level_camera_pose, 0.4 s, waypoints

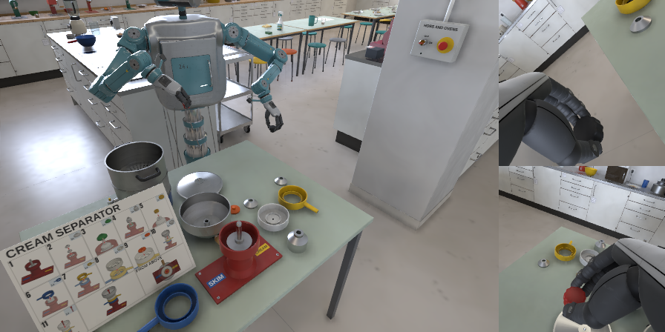R -259 462 1109, 36 87 34, 69 0 -73, 20, tips 15 28 125, 21 63 126, 4 63 125. L 125 710 1372, 0 100 0, -76 0 65, 29, tips 14 -24 124, 21 -69 125, 4 -68 125. Base. Camera 824, 0 57 82, 100 0 0
R435616527536587534569500427020t500500500i500500500m500500500 L531678593500600500424500565029t500500500i500500500m500500500 B500500500

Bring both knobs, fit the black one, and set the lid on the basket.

R435616527536587534568500427005t502517495i499487496m500496498 L531678593500600500424500565014t504473492i499517495m500510497 B551383500
